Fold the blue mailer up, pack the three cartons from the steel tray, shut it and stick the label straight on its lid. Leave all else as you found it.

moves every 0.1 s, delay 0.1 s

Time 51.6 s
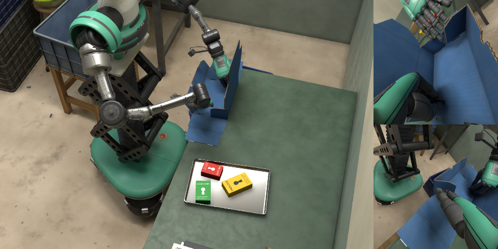C550 R503879563501597476505524597030t555604574i527645596m504653602r482645597l461620588e425833537 L533886626530595504480502598000t515462624i522450626m502452624r488453620l473453609e491849727

R482508462512514502500
R484510458517507501500
R489513455522498498500
R493515464524494495500
R493514479522498494500
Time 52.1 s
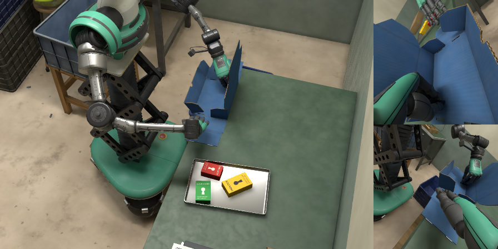C550 R495883543500600505516495599030t555604574i527644597m504653602r482645597l461621588e415832534 L533886626530595504480502598000t515462624i522450626m502452624r488453620l473453609e491849727

R482514495520509494500
R473512505518518495500e454503499
R478508506511515498500
hold
R501501500
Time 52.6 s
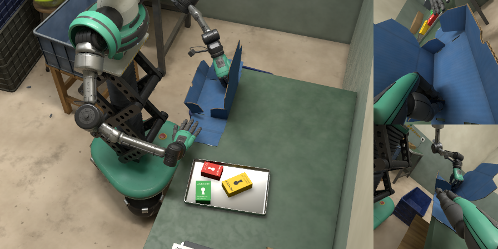C550 R487888543512594531530467589030t555604574i527644597m504653602r482645597l461621588e404834535 L533886626530595504480502598000t515462624i522450626m502452624r488453620l473453609e491849727

hold
R501501500500500500500
R501500500
hold
R496501503502505499500
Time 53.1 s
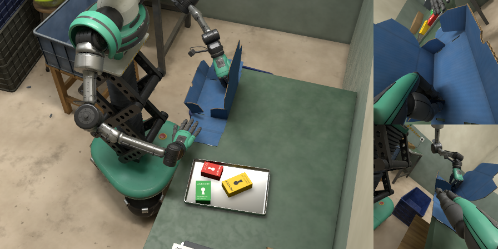C550 R487888543512594531530467589030t555604574i527644597m504653602r482645597l461621588e403834535 L533886626530595504480502598000t515462624i522450626m502452624r488453620l473453609e491849727

R484505510507514498500e463488497
R473506515510522498500l500499500
R471505517511525498500
R476503517510522498500l499502497
R481503516508519498500l499504495
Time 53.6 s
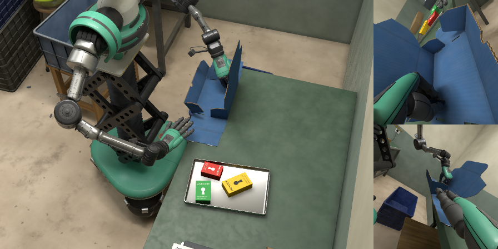C550 R477889549525589537553455572030t555604574i527644597m504653602r482645597l461618591e386827534 L533886626530595504480502598000t515462624i522450626m502452624r488453620l473453609e491849727

R484503515507518498500
R484504516507518499500
R485503516507517499500e469496516
R486502516506516500500e465507525
R490501510504512500500
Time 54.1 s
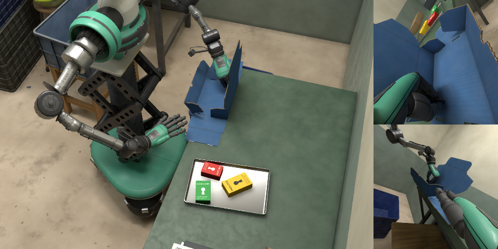C550 R470890556539584538570446547030t555604574i527644597m504653602r482645597l461620589e370817536 L533886626530595504480502598000t515462624i522450626m502452624r488453620l473453609e491849727

hold
R500501500
hold
hold
R501501500
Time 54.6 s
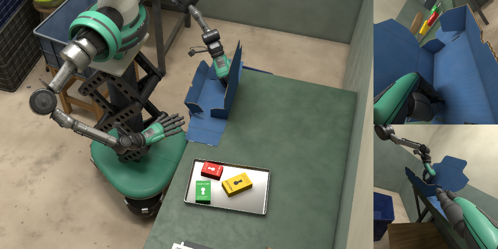C550 R468890558542583537573445540030t555604574i527644597m504653602r482645597l461620588e363820542 L533886626530595504480502598000t515462624i522450626m502452624r488453620l473453609e491849727

R507499496497499504500
R518494486491499511500e521477477
R532488478485498517500e543455461
R541485474482497521500
R546484474481497522500e579431464
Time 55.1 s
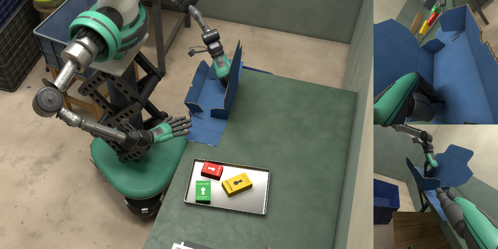C550 R475888552527593525580464548030t555604574i527644597m504653602r482645597l461621588e371811534 L533886626530595504480502598000t515462624i522450626m502452624r488453620l473453609e491849727

R549485474480497523500e586437479
R556488474480497523500e596447495
R559492478483498519500
R549504484490499511500 L500512501
R534513489 L500509502
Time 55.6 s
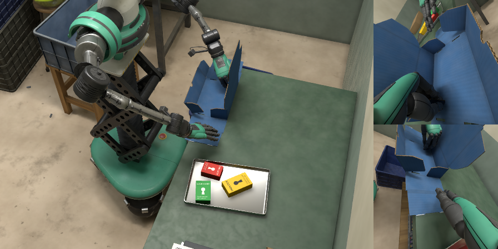C550 R500882540492600494582510556030t555604574i527644597m504653602r482645597l460621588e416782526 L533886626530595504480502598000t515462624i522450626m502452624r488453620l473453609e491850727

R517520493 L500506502
R508520495500500500500e517510504 L500502501
R503520498e518501505 L500501501
R500516500e517496506 L500501501
R494510502e506498502
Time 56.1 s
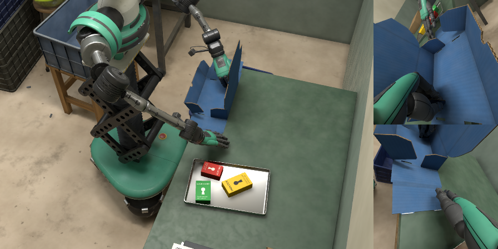C550 R508891538490599493582512556030t555604574i527644597m504654601r482645597l460621588e431786530 L533886626529596505480501598000t516462624i522450626m502452624r488453620l473453609e491849727

R487505503l500499501
R479504506l500502497
R474503507e481495495
R474502508i500498502m502497504
R478500507m503496505
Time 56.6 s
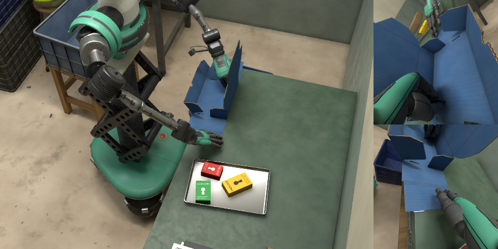C550 R500892540492599494582510556032t555604574i526645595m503657597r482645597l461620589e427784529 L533886626529596504481501598000t516462624i522450626m502452624r488453621l473453609e491849727

R487491504
R495481501i500498502m503495507 L501502500
R500472500500499501500i500500501m502495506e487485501 L501505501
R495472502502500498500i500501500m500499501 L501509501
R476485508508501491500m499501498 L501511501
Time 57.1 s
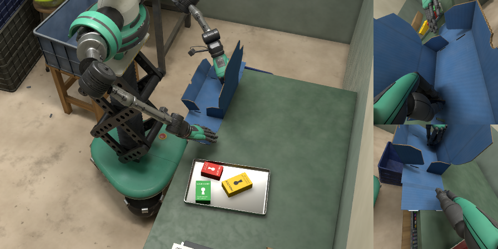C550 R496884541491599494582511556028t555604574i527643597m506651605r482645597l461621588e420779528 L533886626529595504481502598000t515462624i522450626m502451624r488452621l474453609e491849727

R460499515513502485500i500501499 L501513501i496523488l498499500
R458509517514502485500i500502498
R469510518512502487500
R477510517510501489500e433571524
R477510516509501490500
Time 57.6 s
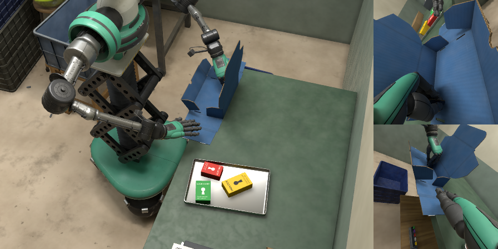C550 R479884549514598513583482553030t555604574i527644596m505653602r482645597l461621588e386797527 L533886626530595503480503598000t515462624i522450625m502451624r488452621l474453609e491849727

R473510511509502491500
R471510513510503489500
R465512520514503485500
R461514524515502483500
R473511518511502488500
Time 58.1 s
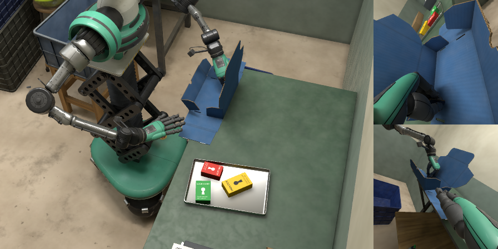C550 R464889558535589531577454544030t555604574i526644596m505653602r482645597l461621588e359825548 L533886626531595503480503598000t515462624i522450625m502451624r488452621l474453608e491849727

R490505508506501495500e492508518
Rl500499501
Rl499502497
hold
R502500500500500500500
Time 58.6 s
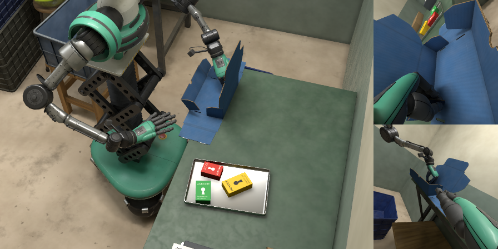C550 R459891561542583537574445540030t555604574i526644596m505653602r482645597l461620589e353831560 L533886626531595503480503598000t515462624i522450625m502451624r488452621l474453608e491849727

hold
Ri500499500r500501498
Rt505497502i500497503
Rt520478513i498489511m500493507r500500499
R501501499t521449532i497481516m499481515r502490509l502500501
Rt497422544i496475518m499465520r504480516l506493508
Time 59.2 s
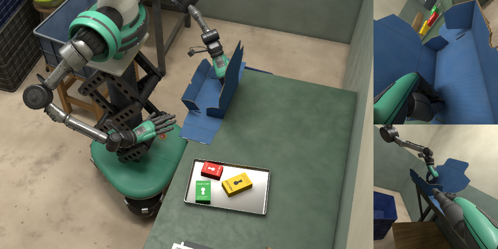C550 R459890561542583537574445540034t567593582i525634607m505649606r482643600l460621588e353832560 L533886626531595503480503598000t515462624i522450625m502451624r488452621l474453609e491849727

Rt452409538i497476513m499467515r504469518l509490510
Rt445432521i498485507m500477508r503475511l509487511
Rt456461504m500486503
Rt480483497l503494504
Rt491496499i500501500m500495500r500498500l501497502
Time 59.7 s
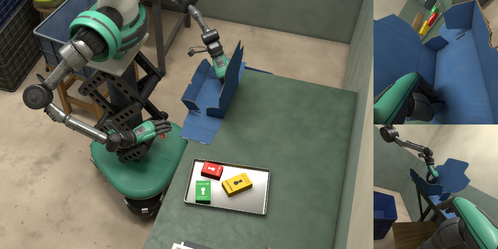C550 R459891561542583537574445540096t521493625i521603625m504609625r487608621l471606601e352832560 L533886626531595503480503598000t515462624i522450625m502451624r488452621l474453609e491849727

R503505501501502495500t496506500i500495500m500493500r500493500l501495503 L501513501
R505513503503507487500t498511501i500490500m500488500r500488500l501491505
R508524505506512477500t499512500i500488500m500488500r500488500 L501514501
R512534508508517467500t499503500i500496500m500489500r500489500 L501515501
R518537511509519465500t500503500i500496500m500495500r500495500l500494503
